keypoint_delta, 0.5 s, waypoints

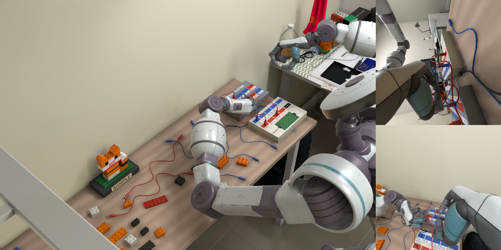R 385 1287 1745, -38 82 -43, -75 0 66, 6, tips 24 39 133, 26 77 135, 9 54 92. L 244 1466 1724, 24 45 86, -97 9 22, 0, tips 24 -43 133, 27 -68 136, 9 -56 79. Camera 1560, -1 68 73, 100 1 0

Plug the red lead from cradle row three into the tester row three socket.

R499500500504501497497501503t499500500i500500500m500501500 L473490523t500496498i501505497m500500500
